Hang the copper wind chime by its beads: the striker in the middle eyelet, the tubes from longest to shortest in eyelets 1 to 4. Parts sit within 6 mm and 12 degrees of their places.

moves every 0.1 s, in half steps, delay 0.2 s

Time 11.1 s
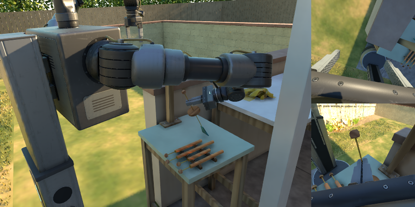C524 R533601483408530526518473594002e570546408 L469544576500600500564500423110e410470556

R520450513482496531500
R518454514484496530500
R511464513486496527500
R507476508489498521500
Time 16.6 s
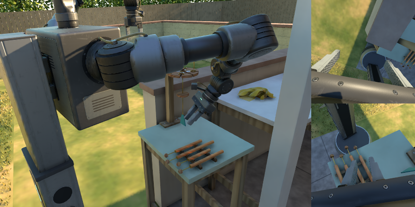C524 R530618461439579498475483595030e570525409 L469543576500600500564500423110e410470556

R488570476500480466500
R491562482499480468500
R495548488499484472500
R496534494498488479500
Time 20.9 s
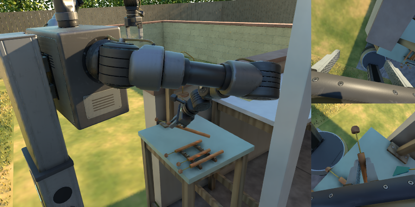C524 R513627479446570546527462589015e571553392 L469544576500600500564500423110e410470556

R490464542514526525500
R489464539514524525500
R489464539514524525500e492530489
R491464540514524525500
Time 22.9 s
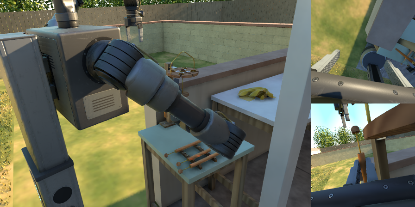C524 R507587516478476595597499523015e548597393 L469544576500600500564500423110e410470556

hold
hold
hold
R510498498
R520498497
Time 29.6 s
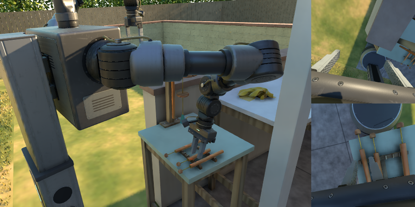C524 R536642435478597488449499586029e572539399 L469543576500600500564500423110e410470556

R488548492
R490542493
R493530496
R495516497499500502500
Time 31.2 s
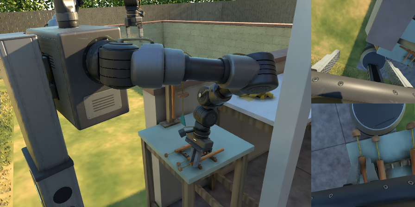C524 R533650434477597488450499587015e572544399 L469544576500600500564500423110e410470556

R507432544522522514500
R515438555523524516500
R518446561521524520500
R522454567520524522500
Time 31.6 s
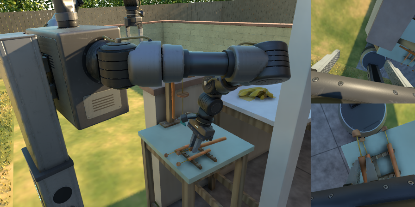C524 R534635442468595506464483592015e573537387 L469543576500600500564500423110e410470556

R526458572520522522500
R528464573518522523500
R528468573517522524500
R527470575516522526500e498512508
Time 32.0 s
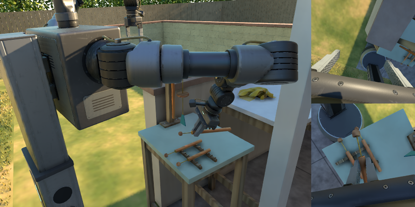C524 R538626455458587523482467593015e573537383 L469544576500600500564500423110e410470556

R527472575516520526500
R526474576515520528500
R525474578514518530500
R523474577511516531500
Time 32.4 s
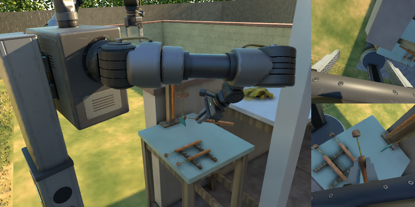C524 R544619471447574540504455589015e573540385 L469543576500600500564500423110e410470556

R521474578510516532500
R518474579509516531500
R516474578509514531500
R512472578508512533500
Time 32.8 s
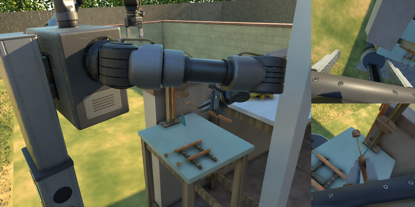C524 R549613488437556553526451583015e572547393 L469544576500600500564500423110e410470556

R508472576507510535500
R503470578507510535500
R499468576505508534500
R493464575504506536500
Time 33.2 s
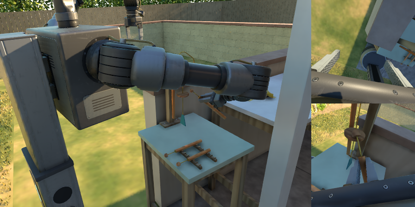C524 R552607507429533562547457577015e567557410 L469544576500600500564500423110e410470556

R488462575504504536500
R479462570504504536500
R472458567504502536500
R464454560501502537500
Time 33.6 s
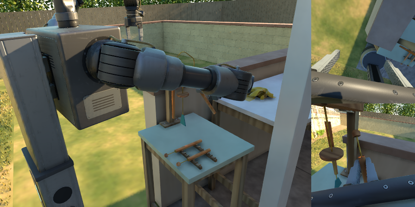C524 R551599523426512566560470574015e558563427 L469544576500600500564500423110e410470556

R456452550501500537500
R451456529503498538500
R452460509504496536500
R467470490502496530500
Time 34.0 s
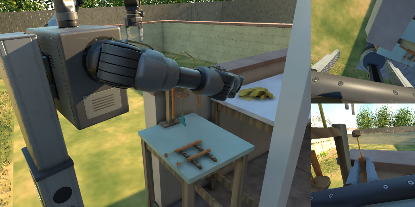C524 R544590534425493566566484573015e552566435 L469544577500600500564500423110e410470556

R480482478502496523500
R491494482501498512500
hold
hold
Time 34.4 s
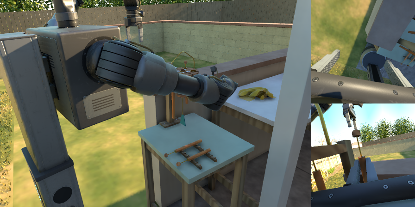C524 R536584533428474564566499575015e550575431 L469543576500600500564500423110e410470556

hold
R496500491
R494502481499500502500
R493502474
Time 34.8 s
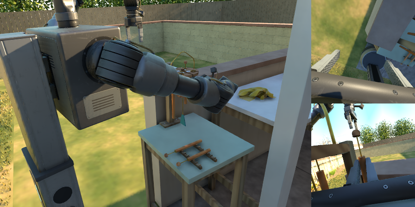C524 R535584533427474564566499575015e551575430 L469544577500600500564500423110e410470556

R493500474
R492500471
R492500471
R491502473
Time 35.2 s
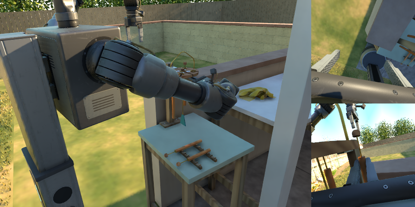C524 R534584528428474564566500575015e552580422 L469543576500600500564500423110e410470556

R494502477
R497508485
R499512493
R499514497
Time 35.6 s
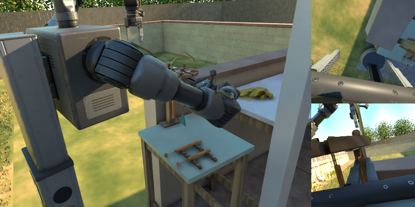C524 R533585522428474564566500575015e553583417 L469543576500600500564500423110e410470556

R500512500
R500508500
hold
hold
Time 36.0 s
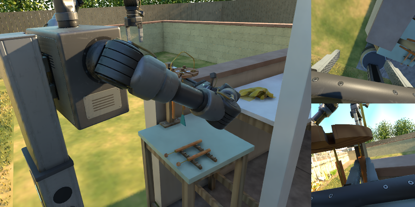C524 R533588522428474564566500575015e552583417 L469544576500600500564500423110e410470556

R498502499498500499514
hold
hold
R500500500
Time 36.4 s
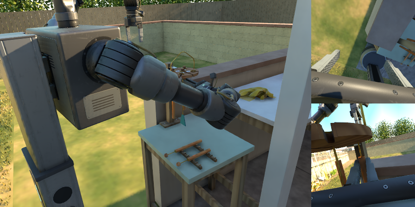C524 R532588522428474564566501575017e552583417 L469543576500600500564500423110e410470556

hold
hold
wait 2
R506504492501498489500
R513510484499494479500
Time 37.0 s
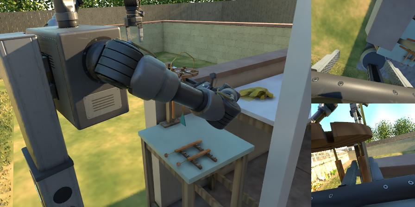C524 R532588522428474564566500575029e552583417 L469544576500600500564500423110e410470556

R522514475499490470500
R525516468500490466500
R528516463500490464500
R521516459500488464500
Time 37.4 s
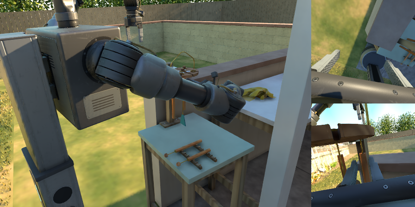C524 R535590519422484561563492578029e557576417 L469544576500600500564500423110e410470556

R518516455501488462500
R510516454501488462500
R502518452501488462500
R493520453500488464500
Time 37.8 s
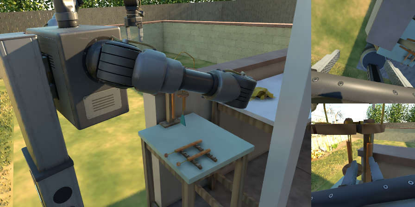C524 R540594509416509554550473582029e565560413 L469544576500600500564500423110e410470556

R486524457500488464500
R483528460500486464500
R480530460500486464500
R481530463501488462500e514458478
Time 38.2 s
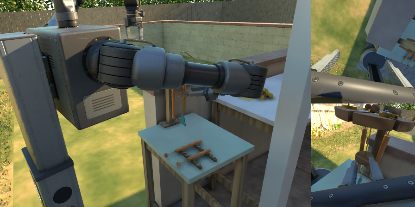C524 R539599499417531547534461586029e569551407 L469543576500600500564500423110e410470556

R482532466503488463500
R482534466502488465500
R482536466500486464500
R484536469500488464500
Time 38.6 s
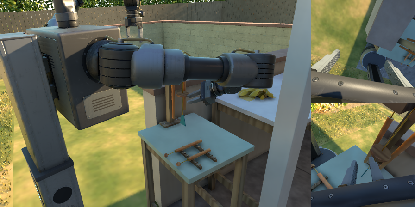C524 R535605492424550541516454587029e571545403 L469544576500600500564500423110e410470556

R486536470500488464500
R486538470500488464500
R488538471500488464500
R489538469499490463500
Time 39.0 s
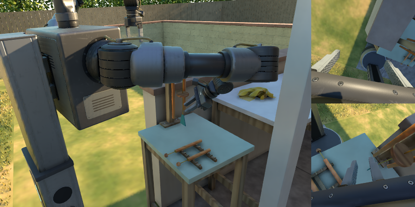C524 R531614484438571534492452587029e572540401 L469544576500600500564500423110e410470556

R488538471499490463500
R490540472500490462500
R491538473497492462500
R492538471496492464500
